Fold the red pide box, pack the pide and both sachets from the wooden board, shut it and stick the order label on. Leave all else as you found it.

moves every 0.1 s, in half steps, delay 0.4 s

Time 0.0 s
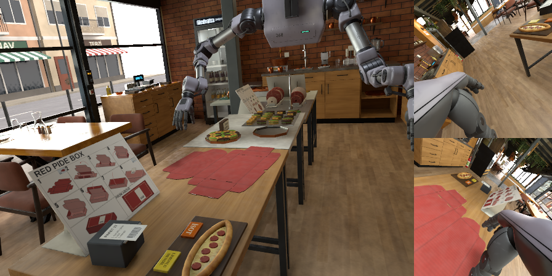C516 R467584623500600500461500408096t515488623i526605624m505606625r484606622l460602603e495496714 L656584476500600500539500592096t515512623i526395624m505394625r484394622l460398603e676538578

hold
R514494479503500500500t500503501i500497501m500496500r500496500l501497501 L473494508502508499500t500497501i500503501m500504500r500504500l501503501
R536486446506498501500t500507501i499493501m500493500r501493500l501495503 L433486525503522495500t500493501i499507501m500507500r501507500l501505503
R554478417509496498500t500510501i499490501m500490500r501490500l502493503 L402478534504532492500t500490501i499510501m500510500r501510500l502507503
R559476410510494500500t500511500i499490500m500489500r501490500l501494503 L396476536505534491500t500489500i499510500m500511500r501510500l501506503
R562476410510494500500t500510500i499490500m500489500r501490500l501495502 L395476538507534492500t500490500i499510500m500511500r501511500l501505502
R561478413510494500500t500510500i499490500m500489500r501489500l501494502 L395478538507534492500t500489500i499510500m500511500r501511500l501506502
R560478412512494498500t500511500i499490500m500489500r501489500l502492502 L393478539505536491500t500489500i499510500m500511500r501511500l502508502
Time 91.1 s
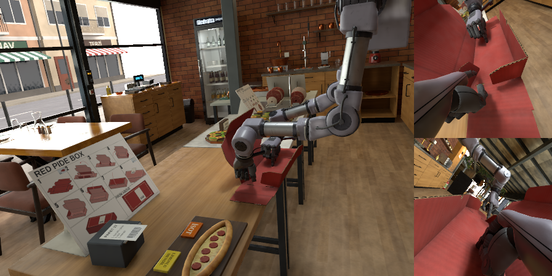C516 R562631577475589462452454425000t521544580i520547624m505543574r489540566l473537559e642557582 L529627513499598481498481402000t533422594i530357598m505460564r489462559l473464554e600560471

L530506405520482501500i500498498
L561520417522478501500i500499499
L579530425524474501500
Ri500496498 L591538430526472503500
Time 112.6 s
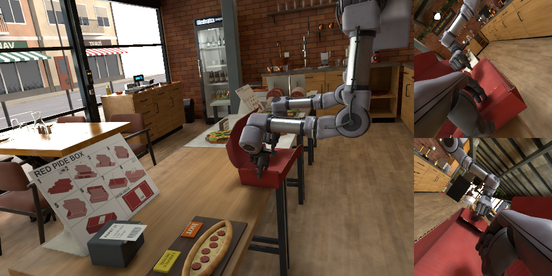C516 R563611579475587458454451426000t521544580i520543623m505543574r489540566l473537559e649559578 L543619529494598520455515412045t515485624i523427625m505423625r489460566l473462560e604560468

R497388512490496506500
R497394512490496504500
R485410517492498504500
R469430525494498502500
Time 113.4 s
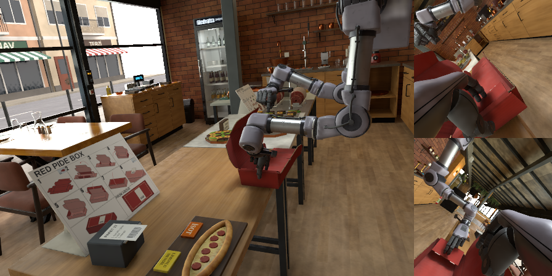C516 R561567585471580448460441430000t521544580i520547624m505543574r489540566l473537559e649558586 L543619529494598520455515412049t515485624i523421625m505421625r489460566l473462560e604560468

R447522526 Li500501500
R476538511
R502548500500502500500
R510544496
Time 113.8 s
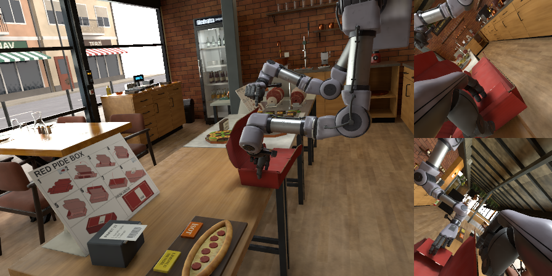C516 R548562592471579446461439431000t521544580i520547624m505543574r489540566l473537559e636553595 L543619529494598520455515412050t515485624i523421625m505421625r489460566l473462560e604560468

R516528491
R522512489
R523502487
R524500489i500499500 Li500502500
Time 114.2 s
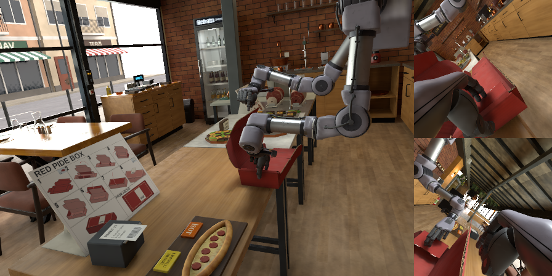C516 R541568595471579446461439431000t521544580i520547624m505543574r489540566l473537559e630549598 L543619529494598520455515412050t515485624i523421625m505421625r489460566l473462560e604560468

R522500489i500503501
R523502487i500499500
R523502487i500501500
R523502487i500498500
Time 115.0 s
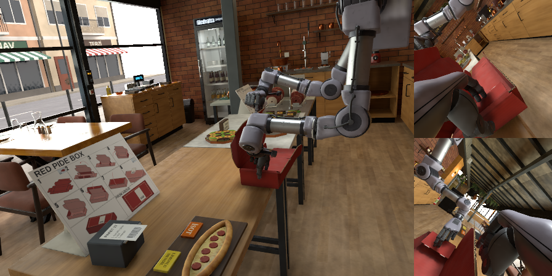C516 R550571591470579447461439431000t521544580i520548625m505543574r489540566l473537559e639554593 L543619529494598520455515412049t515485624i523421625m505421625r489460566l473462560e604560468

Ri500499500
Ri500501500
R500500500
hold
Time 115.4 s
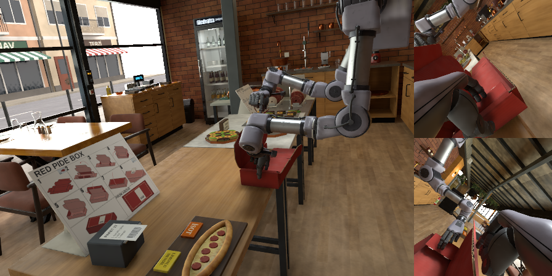C516 R554572589470579447461439431000t521544580i520547624m505543574r489540566l473537559e643556591 L543619529494598520455515412049t515485624i523421625m505421625r489460566l473462560e604560468

Ri500498500
L498500502
hold
Ri500501500
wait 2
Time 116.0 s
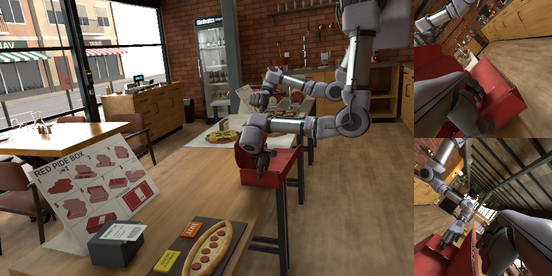C516 R554572589470579447461439431000t521544580i520547624m505543574r489540566l473537559e643556591 L543619529494598520455515412049t515485624i523421625m505421625r489460566l473462560e604560468

L498508494498500500500
L496514490494500502500
L495516488490500504500
L495514488488500507500
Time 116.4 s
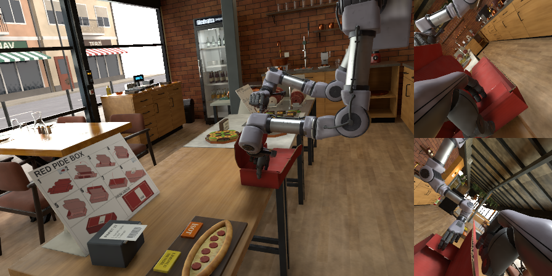C516 R554572589470579447461439431000t521544580i520547624m505543574r489540566l473537559e643556591 L543619530494598520455515412049t515485624i523421625m505421625r489460566l473462560e604560468

L495512486486500507500
L495510486484500509500
L498508492i500502501
Ri500499500
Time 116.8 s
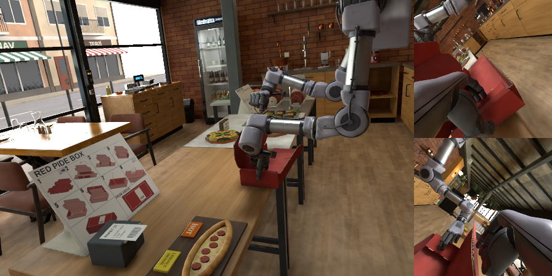C516 R554572589470579447461439431000t521544580i520547624m505543574r489540566l473537559e643556591 L542621528493598517455512411049t515485624i523421625m505421625r489460566l473462560e604560469

L500504496m500501500
Li500502500
R500500500
R490498504i500498499
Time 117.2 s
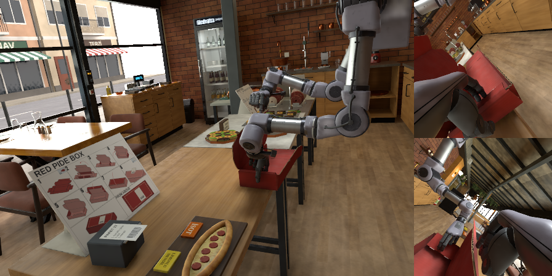C516 R554572589470579447461439431000t521544580i520547624m505543574r489540566l473537559e643556591 L541622526489599509455503411049t515485624i523421625m505421625r489460566l473462560e605561471

R478496511i500501500
R471492513
R473490513500502500500i500499500 Li500502499
R476480511
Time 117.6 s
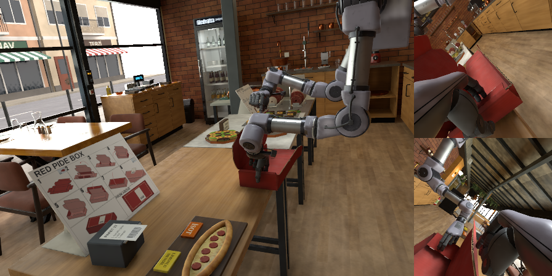C516 R554572589470579447461439431000t521544580i520547624m505543574r489540566l473537559e643556591 L541622526489599509455503411049t515485624i523421626m505421625r489460566l473462560e605561471

R482466509i500499500
R496458500i500501500 Li500501500
R516456489
R547472472
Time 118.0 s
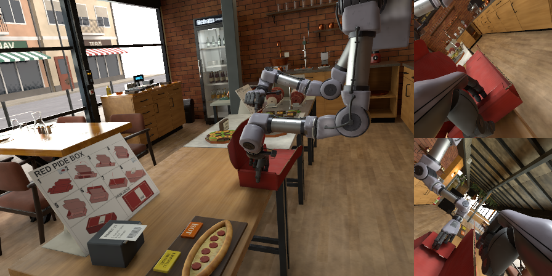C516 R548570592470579447461439432000t521544580i520547624m505543574r489540566l473537559e638554593 L541622526489599509455503411049t515485624i523422625m505421625r489460566l473462560e605561471

R572492457
R576514451500500500500
R562532453502500498500i500502501 Li500500501
R534562463506502496500t500501500
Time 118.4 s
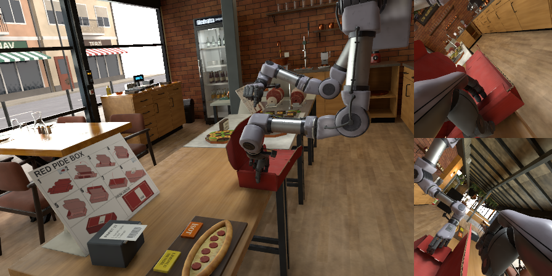C516 R549561591470579447460439431000t521543580i520545624m505543574r489540566l473537559e637553594 L541623526488599508455502411048t515485624i523423625m505422625r489460566l473462560e605561471

R511588472508502494500 Li500499501
R497604474510502492500
R493606476512502492500
R495608476514504493500 Li500500499
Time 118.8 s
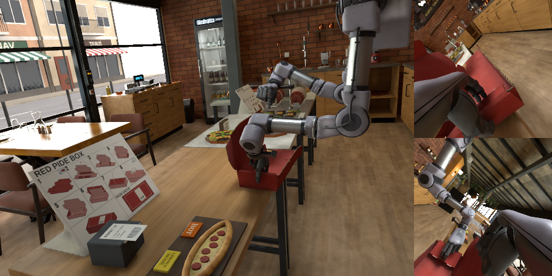C516 R563565582470580448460440431000t521543580i520545624m505543574r489540566l473537559e649559584 L541623526488599508455502411048t515485624i523423625m505422625r489460566l473462560e605561471

R495606476514504493500
R495598478512504493500
R497558488508502496500
hold
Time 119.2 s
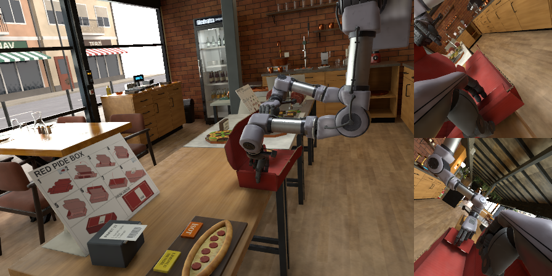C516 R563587577473585454455447428000t521544580i520547624m505543574r489540566l473537559e650559574 L541623526488599508455502411049t515485624i523421626m505422625r489460566l473462560e605561471

hold
hold
hold
hold
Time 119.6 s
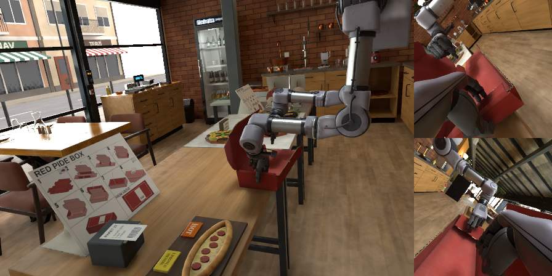C516 R562603573476589461452454425000t521544580i520547624m505543574r489540566l473537559e649559569 L541623526488599508455502411049t515485624i523421625m505422625r489460566l473462560e605561471

R498532500502500500500
R498564502 Li500501501
R498578504502500500500
R498576504504502500500
R498574502
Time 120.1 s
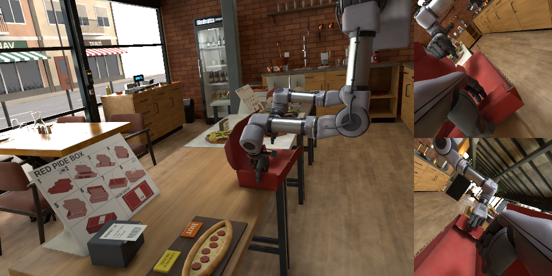C516 R562603574476589461452454425000t521544580i520547624m505543574r489540566l473537559e649559569 L541623526488599508455502411049t515485624i523421625m505422625r489460566l473462560e605561471

R500570502
R502560504
R502550502 Li500500499
R506542502
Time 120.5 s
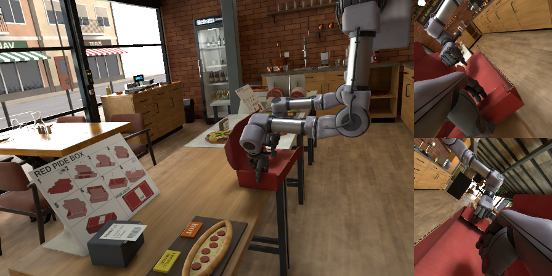C516 R562617574476589462452455425000t521544580i520547624m505543574r489540566l473537559e647558573 L541623526488599508455502411049t515485624i523422626m505422625r489460566l473462560e605561471

R508532502502500498500
R508526502
Ri500498499
R506524496i500496499
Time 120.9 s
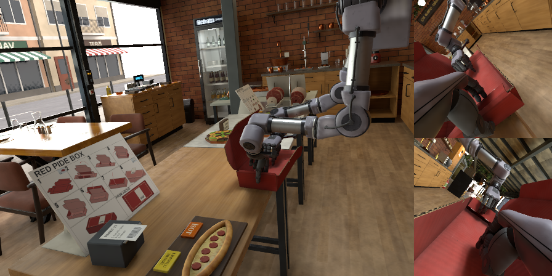C516 R562630574476590463452456425000t521544580i520547624m505543574r489540566l473537559e643557579 L541623526488599508455502411049t515485624i523422626m505422625r489460566l473462560e605561471

hold
hold
Ri499494498 L498500492500502500500
Ri499493497 L497498484502504498500i500500501
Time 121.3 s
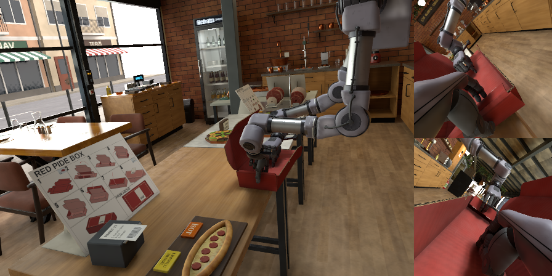C516 R562632575476589462452455425000t521544580i521550625m505543574r489540566l473537559e642557580 L541623526488599508455502411049t515485624i523421625m505422625r489460566l473462560e605560471

Ri499492497 L495498482i500501501
Ri499491497 L495498484
Ri499489496 L496500490
L498500492i500504499
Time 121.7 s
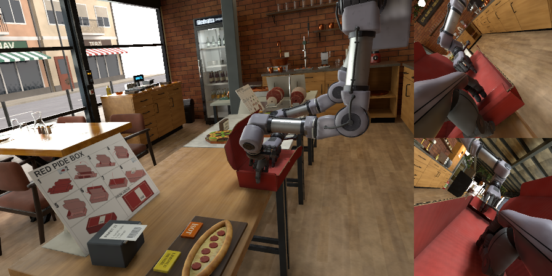C516 R563632576476589462452455425000t521544580i521552626m505543574r489540566l473537559e642557580 L541623525489599509454503411050t515485624i523421625m505421625r489460566l473462560e605561471

hold
Li500505499
Ri499490496
L498500492i500505500m500502499
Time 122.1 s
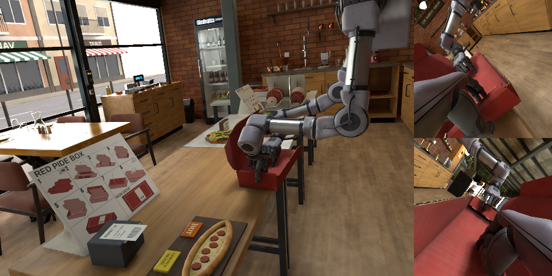C516 R562632575476589462452455425000t521544580i521551626m505543574r489540566l473537559e642557580 L540623524490599510453504412051t515485624i524419626m505420626r489460566l473462560e603560469

Ri499489496 L495498488496500502500
Ri499488495 L495498486i499506500m500503499
Ri499487495 L495500488
Ri499486494 L497500488
Li499508499
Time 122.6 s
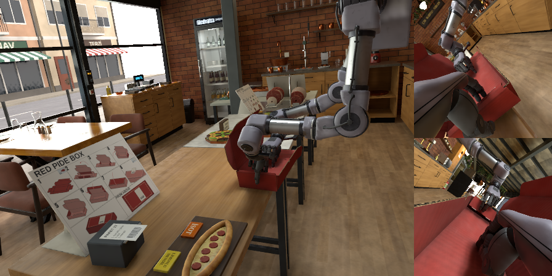C516 R562631575476589462452455425000t521544580i521550626m505543574r489540566l473537559e642557580 L540622523490599510453504412051t515485624i524420625m505420625r489460566l473462560e603560468

Ri499486494 Lm500505499
Ri499485493 Li499509499m500505500
L498502492496500500500t500498500i500503499m500501500
Ri499484493 L498506492494500498500t500495500i500501500m500500501
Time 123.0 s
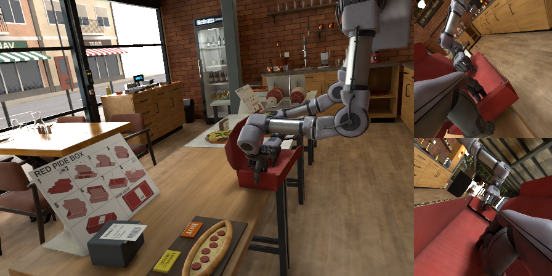C516 R562631575476589462452455425000t521544580i521550625m505543574r489540566l473537559e642557580 L539622522489599509453503412051t515485624i524419626m505420625r489460566l473462560e603560467

Ri499485493 L498512494494502494500i500501500m500500499
Ri499485493 L498516494492502492500t500496500i500501500m500501500
Ri499484493 L498518494492500494500t500497500i500501500m500501500
L500516494494498496500t500497500i500501500m500500501
Lt500497500i500501500m500500501
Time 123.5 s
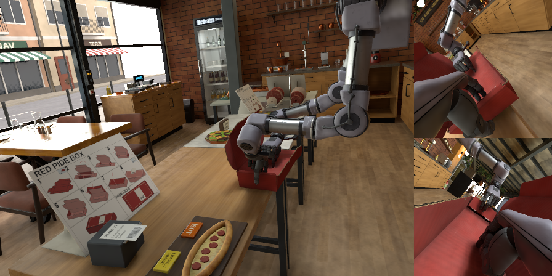C516 R562631575476589462452455425000t521544580i521549625m505543574r489540566l473537559e642557580 L539622522489599508453502412051t515484624i524418625m505418625r489460566l473462560e603560468

Ri499486494 Lm500501500
Lt500498500i500501500m500501500
L502512494496500500500t500498501m500501500
Lt500498500m500501500
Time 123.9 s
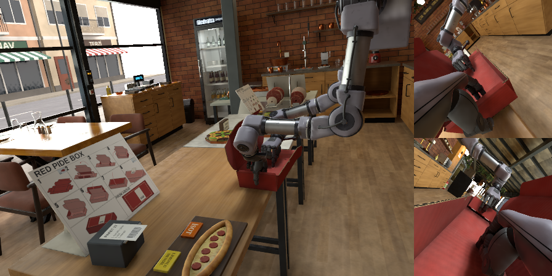C516 R562631575476589462452455425000t521544580i520548625m505543574r489540566l473537559e642557580 L539623522494600505453502412049t515479624i524416625m505416625r489460566l473462560e600560470

Lt500498500m500501500
Lt500496500m500501500
Lt500497500m500501500
Lm500500501
Ri499487494 Lt500497500m500500501
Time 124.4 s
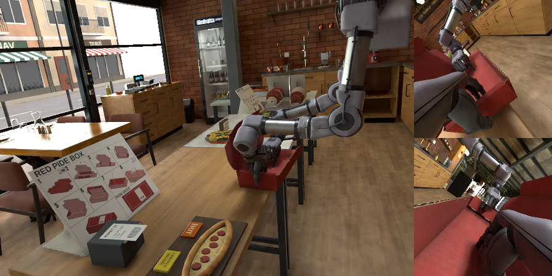C516 R562631575476589462451455425000t521544580i520547624m505543574r489540566l473537559e642557580 L538624522494600505453501412047t515476625i524414625m505414625r489460565l473462560e600560470

L502510494498500498500
Lt500497500i500502501
Lt500497500
hold
Ri499489495 Lt500498500i500501500m500500499
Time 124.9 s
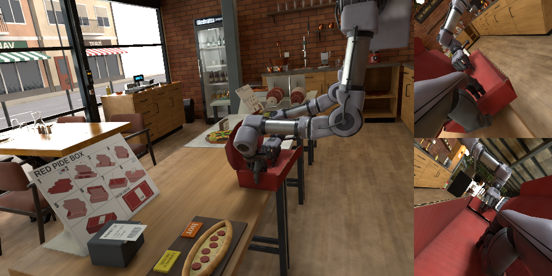C516 R562631575476589462451455425000t521544580i520547624m505543574r489540566l473537559e642557580 L538624522494600505453501412044t515472624i524414625m505413626r489460565l473462560e600560470

Lt500498500
Ri499490495
Ri499491496 Lt500497500i500501500
hold
Ri499492496 Lt500497500
Ri499489495 Lt500497500
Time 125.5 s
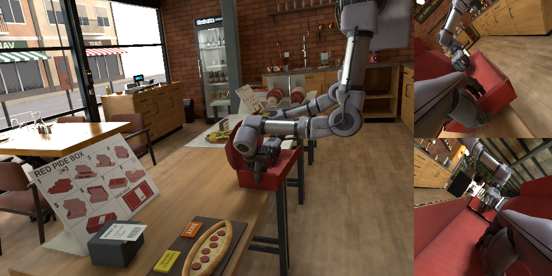C516 R562631574476589462451455425000t521544580i520546624m505543574r489540566l473537559e642557580 L538624522494600505453501412040t515467624i524413625m505413625r489460565l473462560e600560470

Ri499488494 Lt500496498i500505500m500503500r500500501
Ri499488494 L502510494500500498500t500495497m500504500r500500499l500500498
Ri499485493 L502510492502500496500t500496498
Ri499486493 L502508492504498496500l500500498
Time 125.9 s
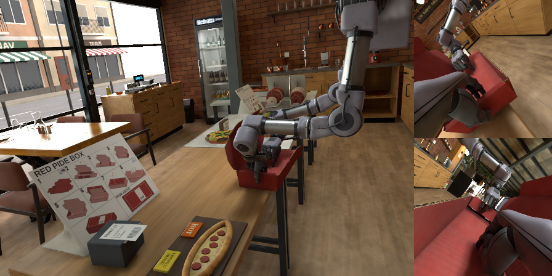C516 R562631575476589462452455425000t521544580i521549625m505543574r489540566l473537559e642557580 L538624522494600505453501412037t515465625i524412625m505413625r489460565l473462560e600560470

Ri499487494 L502506490510498494500t501496499r500501500
Ri499486494 L500504490516500489500l500500499
L500504490517500487500m500502500
Ri499486494 L500504490519500487500
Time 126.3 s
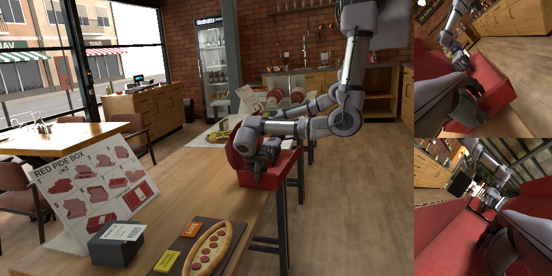C516 R562631575476589462452455425000t521544580i521550625m505543574r489540566l473537559e642557580 L538624522495600506452503412036t515464624i524414625m505414625r489459563l473462558e599560470

Ri499486493 L500502490519498487500
Ri499485493 L500502490519498487500r500500499
Ri499486494 L500502494519500487500m500502500r500500499
Ri499487495 L500500496520500489500
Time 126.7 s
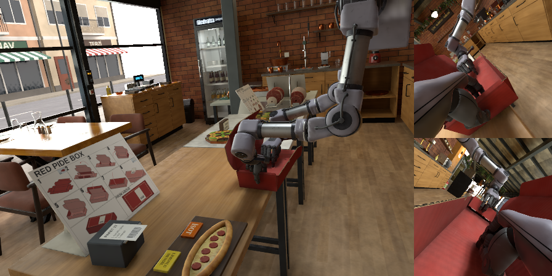C516 R562631575476589462452455425000t521544580i521549625m505543574r489540566l473537559e642557580 L538624521501599517453515413034t515464624i524414625m505415625r489459563l473462557e596558466

Ri499485493 L500500496518500491500t500499500
Ri499486494 L502500496516500491500t500497499i500503500
Ri499486493 L502500496514500491500i500504500m500502499
Ri499486494 L502500498514500491500l500500499
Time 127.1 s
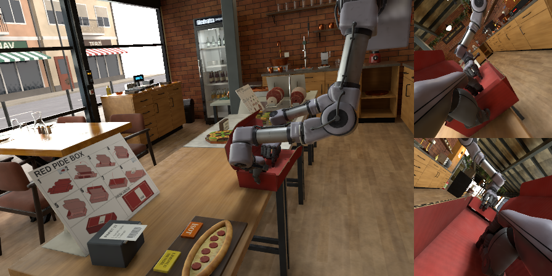C516 R562631575476589462452455425000t521544580i520548625m505543574r489540566l473537559e642557580 L538623521509595530455531416032t516462623i524415625m505415625r489459563l473462557e591556462

L500500498514500491500m500502500
L500500498512500493500t501496499
L502500498508500496500i500502500r500500499
L502502500502500500500
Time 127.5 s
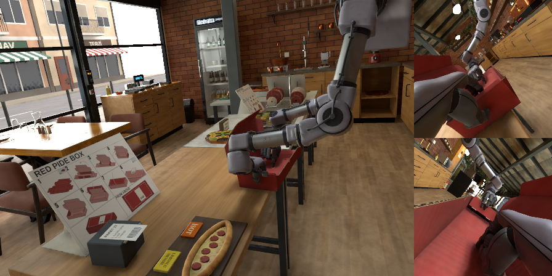C516 R562631575476589462452455425000t521544580i520548625m505543574r489540566l473537559e642557580 L538623520514590541458542420031t515462623i524416625m505416625r489459563l473462557e587555460

L502502502494500504500
Ri499487494 L504504504484500509500t500496499i500503500
L506504506476500511500
L506506508473500513500m500502499
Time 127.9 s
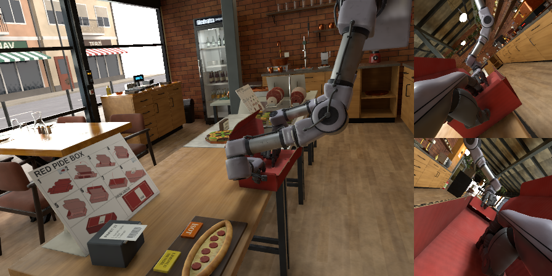C516 R562631575476589462452455425000t521544580i520547625m505543574r489540566l473537559e642557580 L538623520517587547459550423031t515463623i524416625m505416625r489459562l473462556e584554461

L506508508471500515500i500503500
Ri499486493 L506510508471500515500t500496499m500503500
L506512506475500513500t500495499i500504500
L506514504480500511500
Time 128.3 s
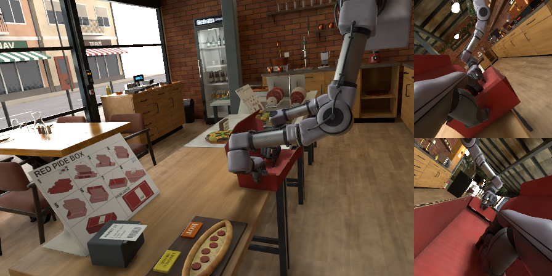C516 R562631575476589462452455425000t521544580i520547625m505543574r489540566l473537559e642557580 L538623520512593536456537418029t515461623i524417625m505417625r489459562l473462556e588555461

L506518502482500509500m500503500
Ri499486493 L506522502482500509500
L508524502480500509500t501494498
Ri499486493 L508526502480500507500
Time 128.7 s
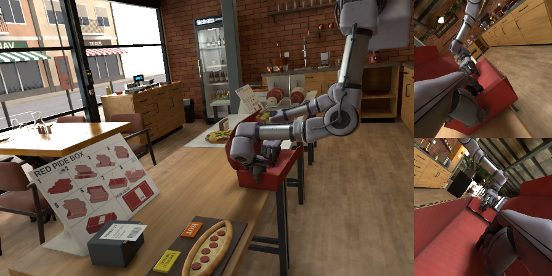C516 R562631574476589462452455425000t521544580i520547624m505543574r489540566l473537559e642557580 L538624521502598519454518413028t515460623i524417625m505418624r489460561l473462556e594558464

hold
Ri499485493 L506526498
hold
Ri499486493
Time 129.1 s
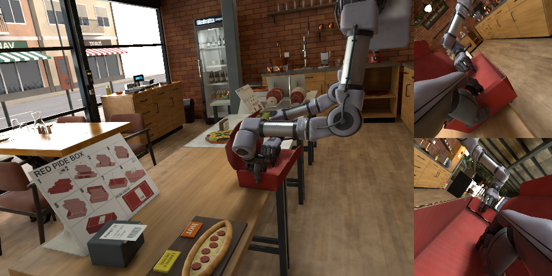C516 R562631574476589461452455425000t521544580i520547624m505543574r489540566l473537559e642557580 L538624521495599509453506412029t516460623i524416625m505417624r489460559l473462556e598559468

L508526498494498498500
hold
Ri499487494
L506524498t500495498i500504500m500502500r500500502
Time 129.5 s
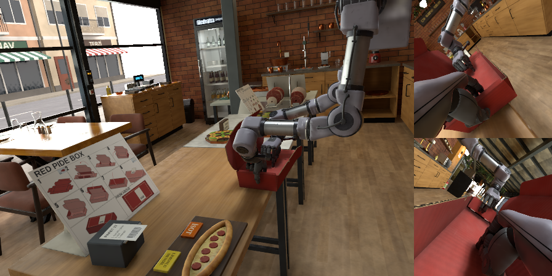C516 R562631574476589462452455425000t521544580i520546624m505543574r489540566l473537559e642557580 L538624521494600507452504412029t516461623i524416625m505417624r488459559l473462556e599560470

L508522500t500498499i500501500m500501500r500500501
Ri499488495 L508516502t500501500i500499500m500499500
L510512504496500498500r500500501
L510508506498500496500i500499500m500499500
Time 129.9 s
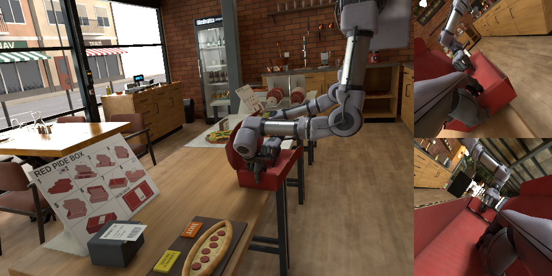C516 R562631574476589462452455425000t521544580i520546624m505543574r489540566l473537559e642557580 L538624522494600507453503412029t516461623i524416625m505417624r488460559l473462556e599560470

Ri499489495 L510504506500500498500t500499500i500499500m500499500
L510500508t501501499i500497500m500497500
L510498508502500502500t501500499i500497500m500496500
Ri499489495 L510496508502500504500
